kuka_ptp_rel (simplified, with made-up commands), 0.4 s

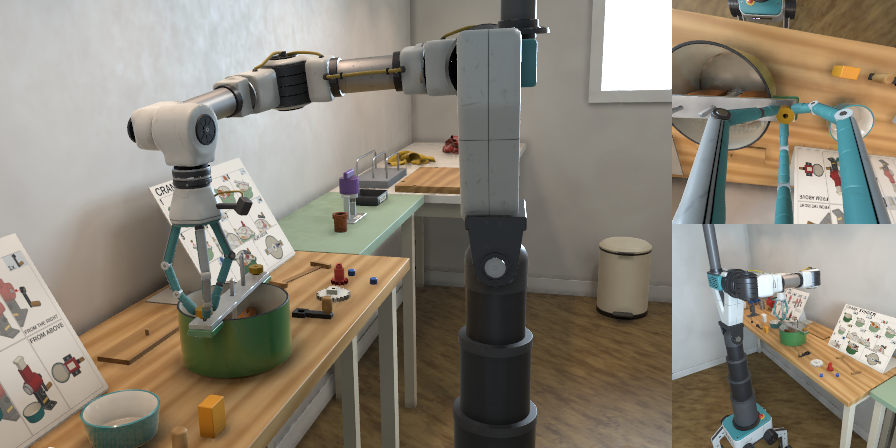R joints 88 7 -98 82 -91 82 -166, 463 133 140, -1 0 -100, 47 88 0, 21, tips 0 -15 198, 16 10 199, -15 9 199. Torso joints 463. Base. Camera -14 1135 542, 24 -94 -24, -97 -23 -4

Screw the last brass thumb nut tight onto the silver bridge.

PTP_REL {A1 -0.03, A2 -0.10, A3 0.00, A4 -0.22, A5 0.01, A6 0.01, A7 -0.12}
GRIP(6.4)
SET_middle({middle_x 0.7, middle_y 1.1, middle_z 0.0})
